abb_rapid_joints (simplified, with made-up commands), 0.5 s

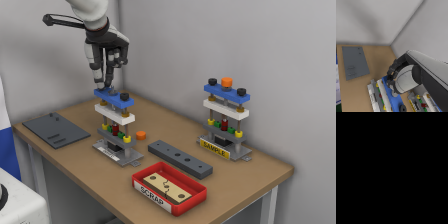R joints -8 0 124 28 32 -62, 554 150 218, -1 0 -100, 83 56 -1, 13, tips 20 50 176, 34 85 177, 8 83 177, -14 60 80, -31 59 73. Torso joints 531. Base. Camera -166 -754 651, 67 61 -42, 66 -75 -1
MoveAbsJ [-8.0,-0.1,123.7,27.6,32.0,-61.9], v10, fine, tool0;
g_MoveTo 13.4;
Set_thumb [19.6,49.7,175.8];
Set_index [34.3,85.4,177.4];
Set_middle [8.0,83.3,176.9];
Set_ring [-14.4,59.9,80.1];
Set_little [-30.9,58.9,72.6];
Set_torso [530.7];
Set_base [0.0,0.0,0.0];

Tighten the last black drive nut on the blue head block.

MoveAbsJ [-14.7,-3.2,127.0,-5.3,22.4,-6.0], v300, fine, tool0;
g_MoveTo 0.3;
Set_thumb [25.5,70.8,168.8];
Set_index [32.0,74.8,173.6];
Set_middle [8.6,74.5,173.7];
Set_ring [-14.4,61.3,79.2];
Set_little [-30.3,58.9,72.4];
Set_base [-0.1,0.0,0.0];
